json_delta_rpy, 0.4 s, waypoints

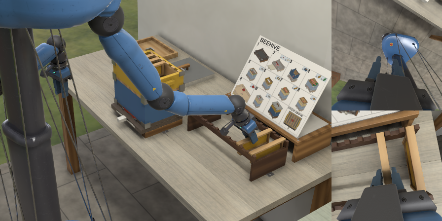R 604 -473 126, 46 -12 -88, -26 -97 0, 27. L 215 227 238, 1 1 -100, 0 -100 -1, 32. Base. Camera -948 -1329 1381, 64 54 -54, 65 -76 1

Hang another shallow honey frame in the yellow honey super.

{"right": {"position": {"x": -0.1, "y": 0.4, "z": -0.8}, "grip": 0.00}, "left": {"position": {"x": -0.1, "y": 0.0, "z": 0.0}}, "base": {"forward": 0.0, "left": -0.1, "turn_left": 0.0}}
